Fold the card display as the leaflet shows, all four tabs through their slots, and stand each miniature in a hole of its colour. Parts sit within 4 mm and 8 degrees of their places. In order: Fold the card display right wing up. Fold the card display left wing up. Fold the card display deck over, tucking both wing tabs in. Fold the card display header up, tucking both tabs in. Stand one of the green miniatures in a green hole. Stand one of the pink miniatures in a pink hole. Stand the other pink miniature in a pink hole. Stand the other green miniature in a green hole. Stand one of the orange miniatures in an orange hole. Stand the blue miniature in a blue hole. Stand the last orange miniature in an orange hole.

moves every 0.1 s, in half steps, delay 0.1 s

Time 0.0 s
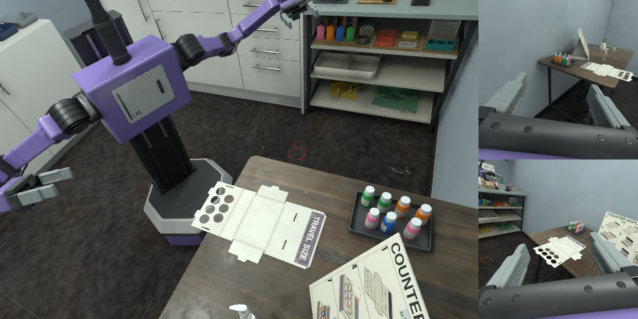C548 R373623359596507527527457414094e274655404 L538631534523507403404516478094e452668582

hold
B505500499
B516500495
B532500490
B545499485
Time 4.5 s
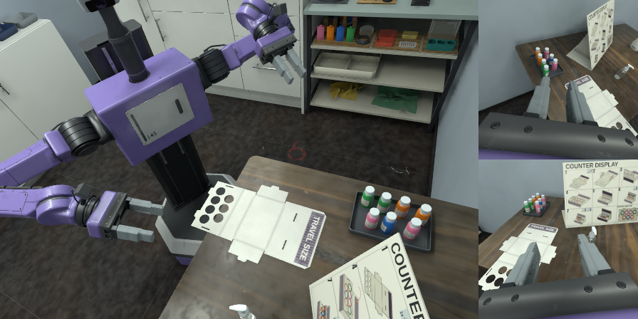C548 R433636332594532489494485401060e302630362 L519612415544549425413501450028e515631524

R555516508508512509496e552356496 L451480419513486510484
R568522503511516511500e582310509 L437474396514484511500e544404339
R568524501511518511495e607302526 L430476389515482513490
R568526501511518511500e627326535 L427480389515482513500
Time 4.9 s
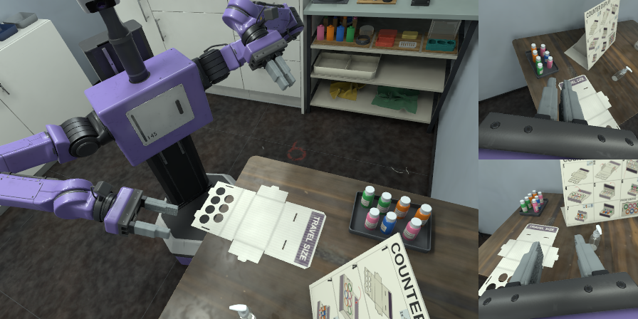C548 R444639333591538485488490401046e314603362 L510609399546558433418500443000e522617500

R569530505511518511500 L426488388515482510500
R569536505513518513500 L426508388510488507500
R568542506514516511500 L429532393506494503500
R566548508514516511500 L440564408501498501500
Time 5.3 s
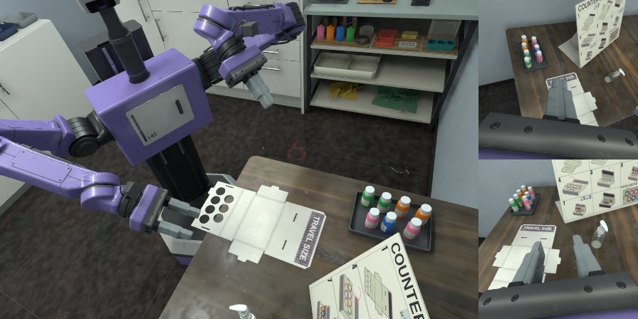C548 R453644333587545479479495402046e331585367 L499608383549565442423500436000e519605479

R564552510513516510500e617464517 L454590427
R559558509513516513500e612476517 L468614450
R554564509513516513500e605490512 L479628470
R547568507513516513500e597498511 L489634486
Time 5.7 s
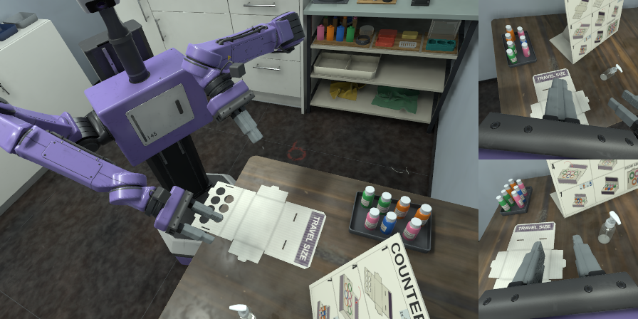C548 R464652334581552475470501405046e351577370 L491623371549566443424500435000e517606465

R538570507513516513500e589504508 L494636494
R530574505513516513500 L499636499
R525574503511514511500 L499638501
R518572502507510507500 L499638501
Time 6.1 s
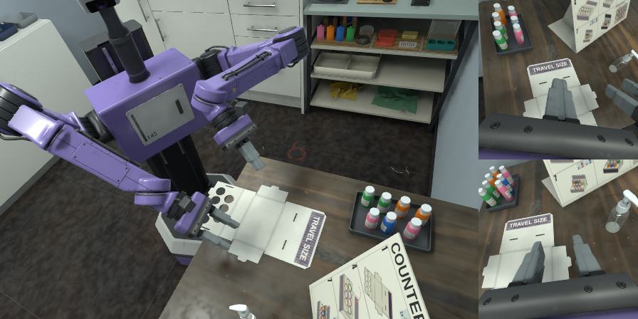C548 R470665334575560472461506408046e366578372 L490646369549565442423500436000e520615463

R513566502e536532473 L499636501
R507558501e519536465 L499630501
R503550500 L499618501
R501540501 L499596501
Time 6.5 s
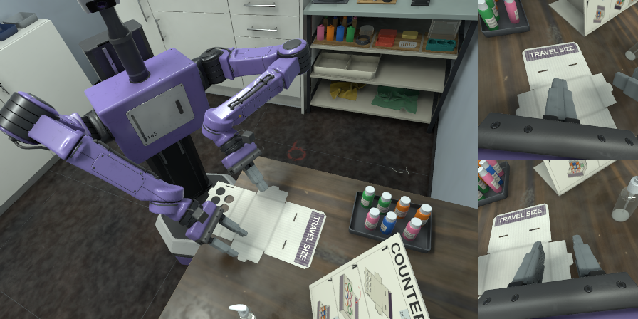C548 R472676334572563470457507410046e374582369 L490669370549565442423500436000e522625461

R501528501 L499570501
L499538501
hold
L500502500
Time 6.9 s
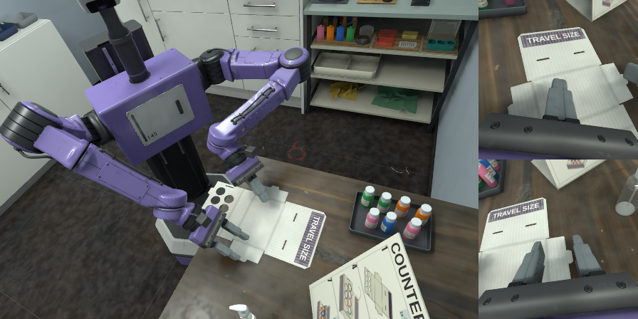C548 R473680335572562470457507410046e376586365 L490681370549565442423500436000e522632460

hold
hold
R500518500 L500520500
R499536501 L500538500
R499548501 L499550501
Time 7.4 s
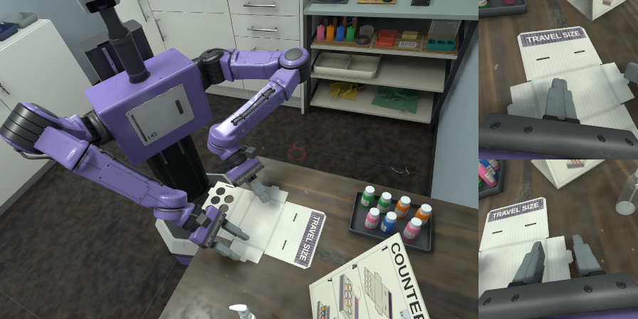C548 R473682335572562470457507410046e376586365 L490682370549565442423500436000e522632460

R500548500 L500550500e500530494
R501538501 L499544501
R501528504 L499538501
R503516511 L500526500
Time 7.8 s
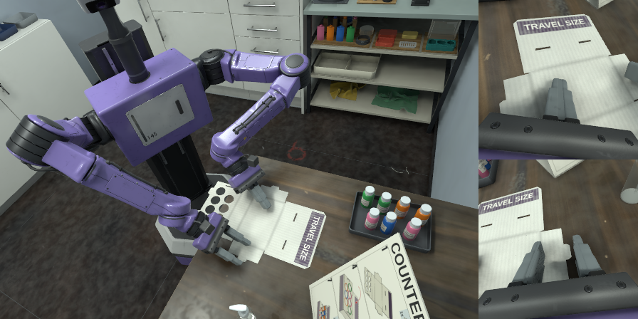C548 R473689335572562470457507410046e378592360 L490690369549565441423500436000e522637459

R507510516
R507510513
hold
R506504506
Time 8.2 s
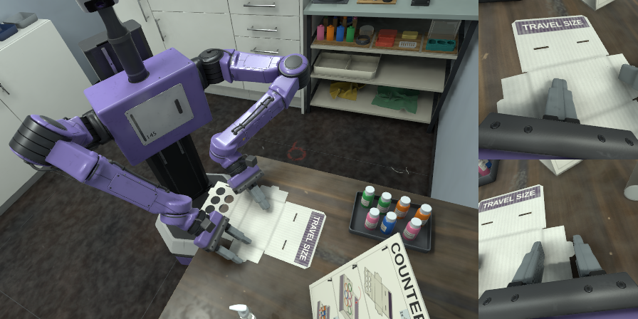C548 R473690336573562469457506410047e380592361 L489690369549563440423499436000e522637459

R504494504504498501500
R506482506508498500500
R507472507511498497500
R507466510511498494500 L504524504
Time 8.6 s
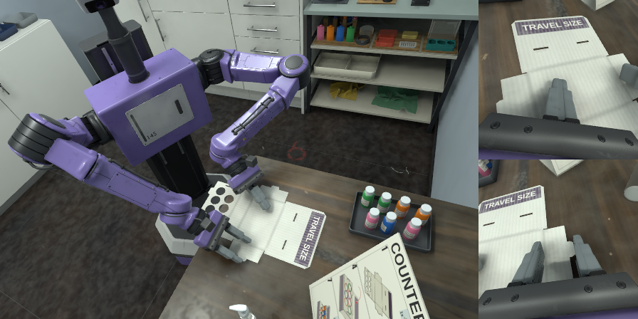C548 R473688336572562471457507410047e379591362 L489690369549563440423499436000e522637459

R510468513511498494500
R511472514
R510478513
R503494497
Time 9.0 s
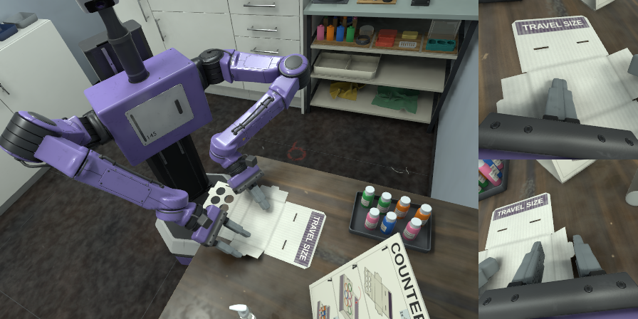C548 R474682338574562474458513410046e375589362 L489690369549563440423499436000e522637459

R495512480503500500500
R492536472500500500500e495526474
R493552476
R501544496
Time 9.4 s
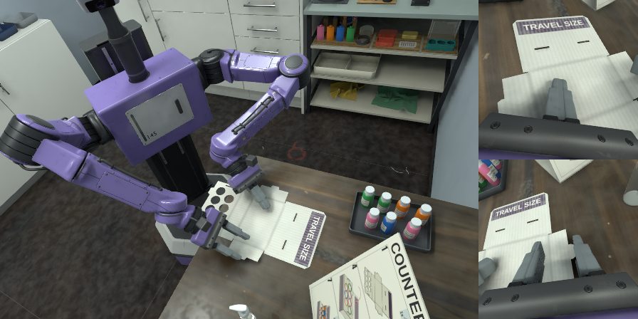C548 R473685336574562474458513410046e374590360 L489690370549563440423499436000e522637459

R510526513504500499500
R511494520510500496500
R511474517518500493500
R513464521520500492500
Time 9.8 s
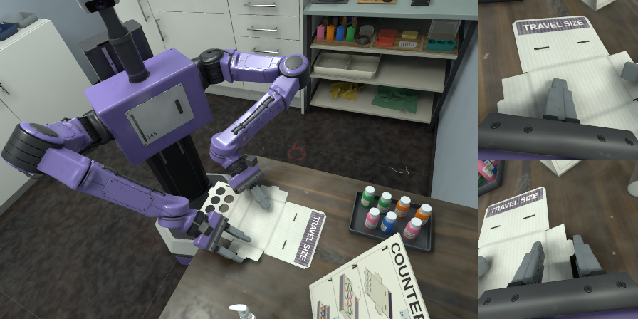C548 R473687337575561476458517411047e374594357 L489690369549563440423499436000e522637459

R515464527517498494500
R520468534507498499500
R521476536499498501495
R521486538494496503500
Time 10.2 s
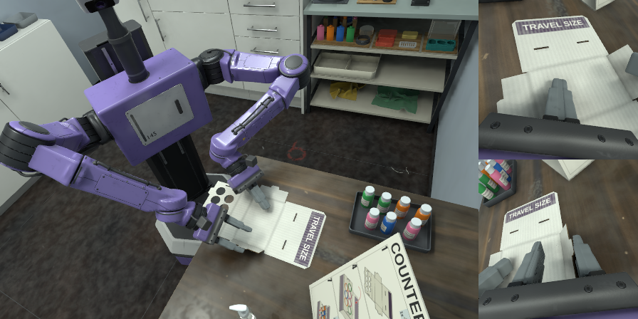C548 R476681342577561480459523412046e373591359 L489690370549563440423499436000e522637459

R519498537494492500489
R517508531497488497500
R514518526501484496495
R511526520504484496500
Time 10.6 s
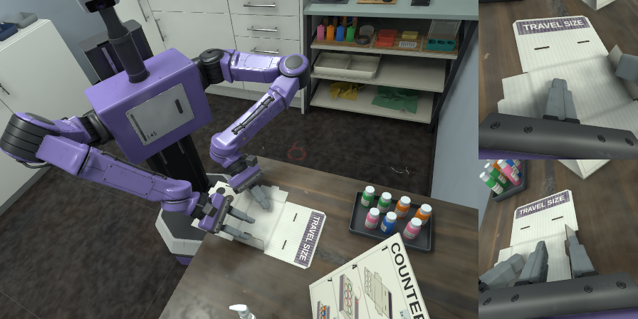C548 R478681349578560483464522409030e374591360 L489690370549563440423499436000e522637459

R508530517504484496500
R507532513504486496500
R506534511504490496500
R506538506
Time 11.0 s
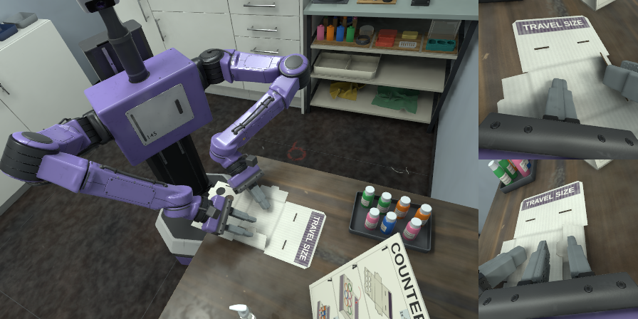C548 R479685351581558490472524407030e373597355 L489690370549563440423499436000e522637459

R504536504503498497500
R504528501
hold
hold
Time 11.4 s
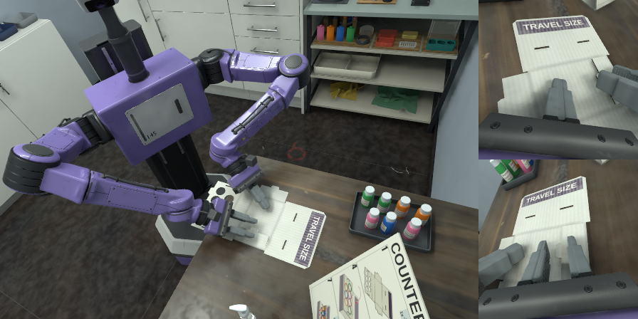C548 R480688352583556491474525407030e372603351 L489690370549563440423499436000e522637459

hold
hold
L507506501504492504526
L510488504506484506540
L514474514503474509531
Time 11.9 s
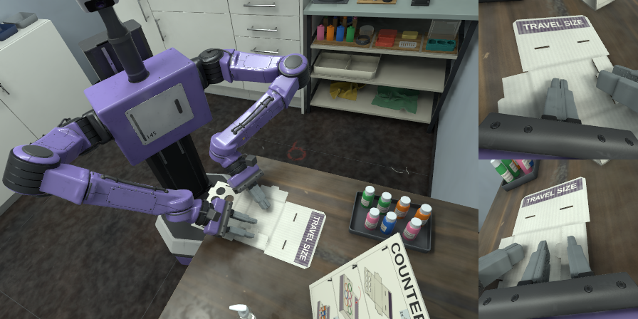C548 R480688352583555491474524407030e371603350 L489690370549564441424499436015e522637459

L517462526500468508500
L519470543499462507500
L525484551499460507500
L528500557500458508500
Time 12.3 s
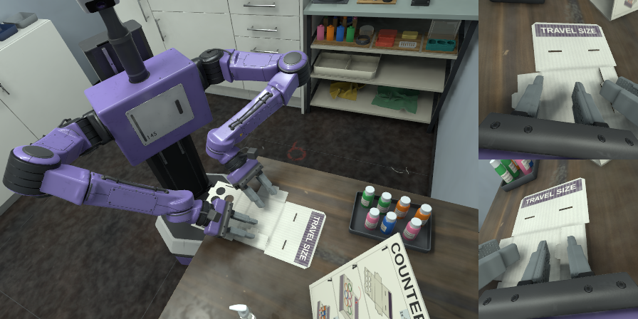C548 R480688351583555491474524407030e371603350 L491685374556566450435497424046e521633458

L526510555500460508500
L521524544500470506500
L515536530500482503500
L510536513
